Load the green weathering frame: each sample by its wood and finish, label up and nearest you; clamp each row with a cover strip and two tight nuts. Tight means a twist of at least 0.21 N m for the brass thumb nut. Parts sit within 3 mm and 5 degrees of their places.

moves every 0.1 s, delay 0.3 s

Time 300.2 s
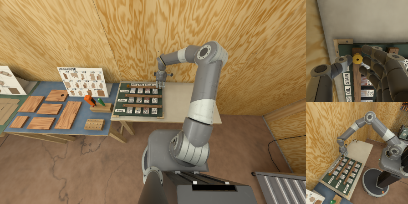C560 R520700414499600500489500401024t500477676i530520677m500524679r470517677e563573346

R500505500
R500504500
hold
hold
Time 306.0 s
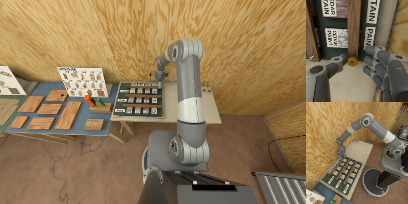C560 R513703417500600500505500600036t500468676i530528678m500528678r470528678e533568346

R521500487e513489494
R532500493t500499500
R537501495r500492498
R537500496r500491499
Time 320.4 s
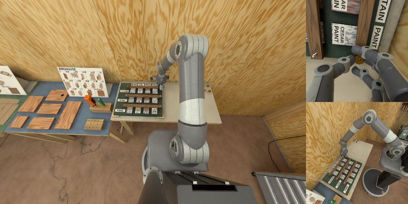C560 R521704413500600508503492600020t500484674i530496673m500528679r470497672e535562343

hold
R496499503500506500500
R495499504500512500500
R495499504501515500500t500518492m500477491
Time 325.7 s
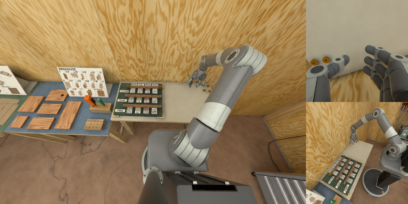C560 R609696411501600502406500534036t500469676i530528678m500528678r470528678e593571330

R541514500499475500500
R527520500500479500500
R513520500500484500500
R504515500500488499500
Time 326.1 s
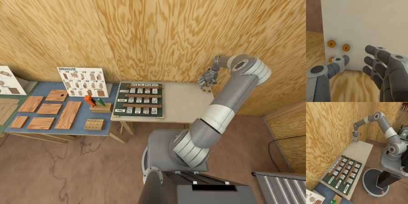C560 R632699410500600500401500487036t500469676i530528678m500528678r470528678e603584328

R500509500500492499500
hold
hold
hold
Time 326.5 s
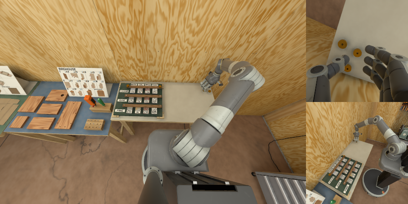C560 R637706410500600500406500465036t500469676i530528678m500528678r470528678e605590329

hold
R500504500
R500508500
R499512500
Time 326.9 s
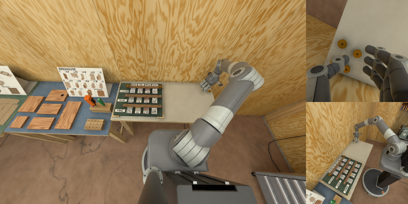C560 R637707410500600500407500463036t500469676i530528678m500528678r470528678e605590329

R499514500
R499514500
R500511500
R500507500
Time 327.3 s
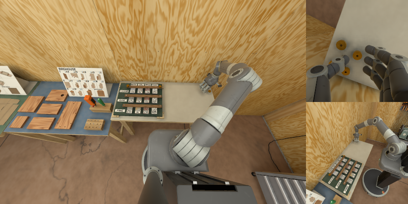C560 R637711410500600500407500463036t500469676i530528678m500528678r470528678e605593330

R499504500
hold
hold
hold
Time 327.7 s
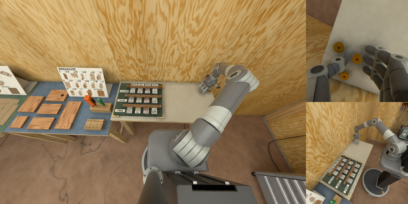C560 R637715410500600500407500463036t500469676i530528678m500528678r470528678e606596331

Rt500508500i500495500m500492500r500495500
Rt500511500m500490500
Rt500506500i500495500m500495500
Rt500505500i500495500m500495500r500495500
Rt500499500i500495500m500500499r500495500
Rt500501500i500499500m500498499r500499500
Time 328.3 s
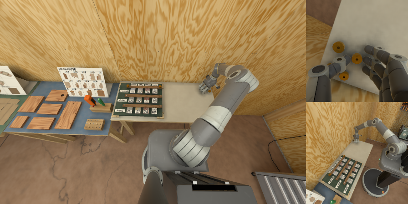C560 R637715410500600500407500463023t500476676i530524678m500522678r470524678e606595331

Rt500504499i500500499m500497499
Rt500509497i500499499m500495499r500499499
Rt500511496i500497498m500494498r500497498
Ri500497499m500493498r500497499
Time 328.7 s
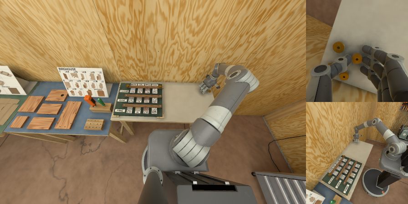C560 R637715410500600500407500463024t500475676i530520678m500522678r470520678e606595331

Rm500491497
Rt500506498m500490497
R500498500i500499500r500499500
R500494500
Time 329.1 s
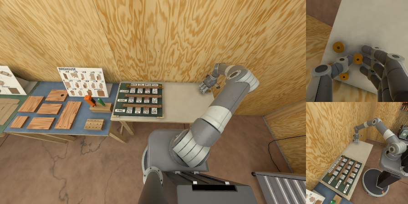C560 R637715410500600500407500463021t500480675i530518676m500524679r470518677e606595331

R500486500
R500477500
R497467499500498500500e500480493
R492460499500495500500
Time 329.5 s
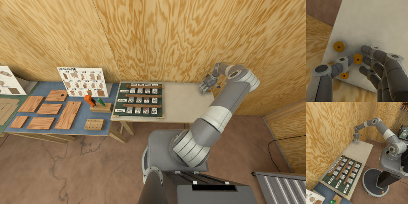C560 R637711410500600500407500463021t500479675i530517676m500524679r470517677e605593330

R481462498500493500500
R463472496500490500500
R450484495499489500500
R446493495499489501500
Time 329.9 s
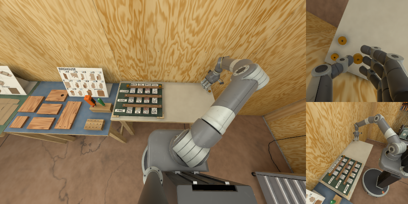C560 R630695409500600501410501456021t500479675i530517676m500524679r470517677e604582327

R445499495500489501500
R446500494500489500500
R445499494499488500500
R444499494499488501500
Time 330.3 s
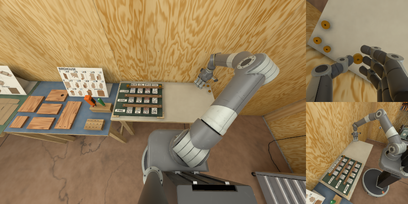C560 R610693407500600501418500443021t500479675i530517676m500524679r470517677e597570325

R445500494500489501500e487490503
R447500494500489500500
R445500495500489500500m500489497
R445500495499489501500
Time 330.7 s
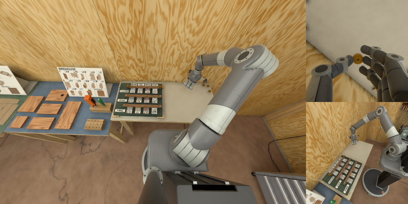C560 R586693405500600500430500429021t500479675i530517676m500524679r470517677e590564326

R445499494499489501500
R446500493500489501500
R446500494500488500500
R445499495500488500500
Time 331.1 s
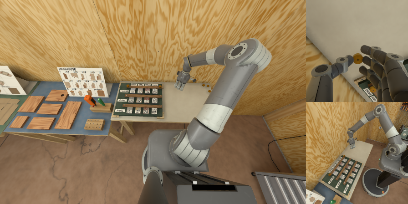C560 R561693403500600500443500418021t500479675i530517676m500524679r470517677e581561330

R445499495500489501500
R446500494500489501500
R446500494500489500500e477503511
R445500494500489500500e476505511
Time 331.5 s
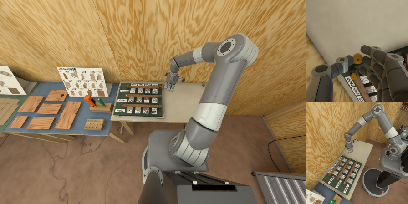C560 R537693401500600500458500409021t500479675i530517676m500524679r470517677e571559334

R445500494500489500500e475505511
R446499494500489500500
R446499495500488500500
R445500495500488501500
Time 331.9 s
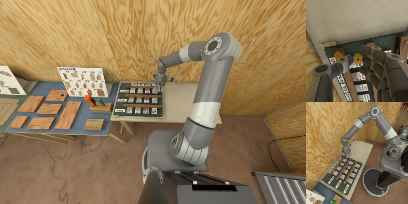C560 R513693398500600500474500403021t500479675i530517676m500524679r470517677e560561339

R445500494500489501500
R446500494500489500500
R446500494501489500500
R446500494501489501500
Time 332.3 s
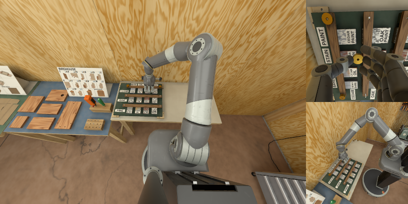C560 R485693396500600499494499400021t500479675i530517676m500524679r470517677e547564344

R446499494500489500500t500506499m500488496
R446499495500488500500
R446501494500488501500e467518505
R449502494501489501500e468519504
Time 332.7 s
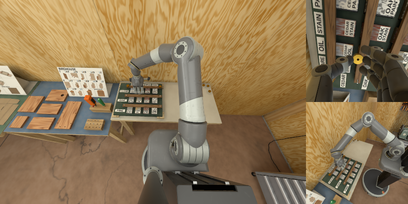C560 R464692394500600500509500400021t500479675i530517676m500524679r470517677e532569347

R457504495501489500500
R466507497501489500500
R478509498500490501500
R491509499500491501500
